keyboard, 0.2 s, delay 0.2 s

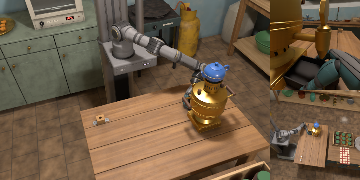R 298 1044 984, 23 71 -66, -95 0 -32, 74, tips 11 -3 105, 18 83 106, 4 83 106. Base. Camera 1867, -2 68 73, 100 4 0

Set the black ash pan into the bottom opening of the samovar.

> x15
